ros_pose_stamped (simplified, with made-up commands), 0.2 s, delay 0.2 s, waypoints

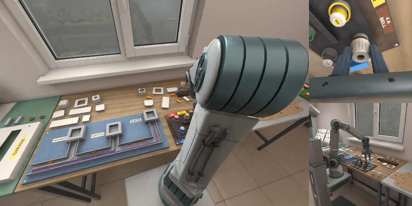R 327 -238 72, -13 -26 -96, 89 -45 0, 32. Base. Camera 1 125 550, 68 -22 -70, -31 -95 0
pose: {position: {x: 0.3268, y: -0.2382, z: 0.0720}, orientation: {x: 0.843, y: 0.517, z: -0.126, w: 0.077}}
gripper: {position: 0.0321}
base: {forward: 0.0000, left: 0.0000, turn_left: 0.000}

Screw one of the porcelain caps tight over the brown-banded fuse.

pose: {position: {x: 0.3284, y: -0.2418, z: 0.0699}, orientation: {x: 0.987, y: 0.068, z: -0.147, w: 0.010}}
gripper: {position: 0.0000}
